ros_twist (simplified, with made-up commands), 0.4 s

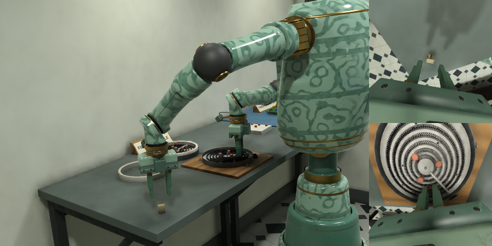R 314 8 46, -1 0 -100, 13 -99 0, 11. L 363 490 68, 1 0 -100, -71 -70 -1, 40. Base. Camera -312 1421 551, 51 -83 -23, -86 -51 -7

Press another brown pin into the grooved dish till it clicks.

right_twist: {linear: {x: -0.001, y: 0.001, z: 0.000}, angular: {x: -0.01, y: -0.01, z: 0.00}}
right_gripper: {position: 0.026}
left_twist: {linear: {x: 0.000, y: 0.000, z: 0.000}, angular: {x: 0.00, y: 0.00, z: 0.00}}
left_gripper: {position: 0.040}
cmd_vel: {linear: {x: 0.000, y: 0.000}, angular: {z: 0.000}}
